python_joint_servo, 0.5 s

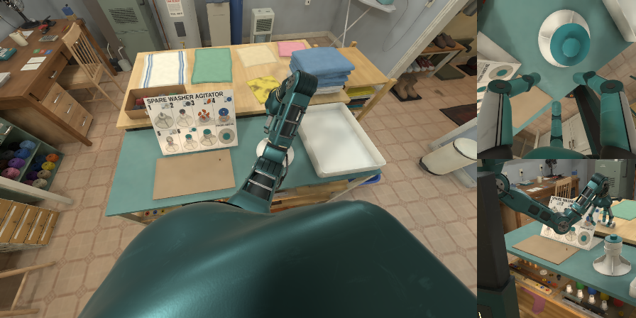R joints 56 46 94 30 -108 149, 412 -395 257, 0 -1 -100, -99 14 -1, 62, tips 0 -39 153, 34 20 152, -34 20 152. Torso joints 748. Camera 88 -34 767, 43 -26 -86, -51 -86 0
arm.servo_j([0.975, 0.796, 1.647, 0.524, -1.878, 2.609])
arm.gripper.move(0.062)
arm.move_thumb(0.000, -0.039, 0.153)
arm.move_index(0.034, 0.020, 0.152)
arm.move_middle(-0.034, 0.020, 0.152)
torso.move(0.748)

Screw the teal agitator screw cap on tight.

arm.servo_j([0.955, 0.792, 1.698, 0.523, -1.922, 2.641])
arm.move_thumb(0.000, -0.038, 0.153)
arm.move_index(0.034, 0.019, 0.152)
